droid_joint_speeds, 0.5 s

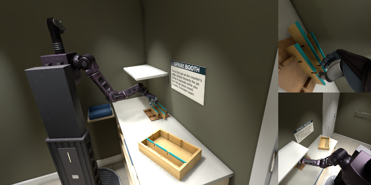R joints 5 20 46 78 -27 -69 18, 264 -598 942, -41 -16 -90, 36 -93 0, 16, tips 12 25 104, 21 53 105, 6 54 105, -8 34 55, -18 32 50. Torso joints 878. Base. Camera -942 -609 1510, 93 10 -34, 7 -99 -9

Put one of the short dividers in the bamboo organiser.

[0.01, -0.03, -0.03, -0.01, -0.03, 0.02, 0.02, 0.80, 0.000, 0.000, 0.000, 0.000, 0.000, 0.000, 0.000, 0.000, 0.000, 0.000, 0.000, 0.000, 0.000, 0.000, 0.000, 0.000, -0.001, 0.000, 0.000]
